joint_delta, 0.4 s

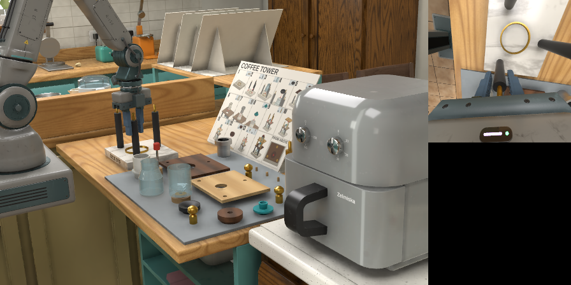R joints -10 17 4 130 -2 33 -90, 417 81 1004, 0 0 -100, 97 25 0, 31. Torso joints 598. Base. Camera -154 -1482 1422, 46 85 -27, 87 -48 -5

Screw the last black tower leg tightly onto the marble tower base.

R600506611499443504089483 B500500500
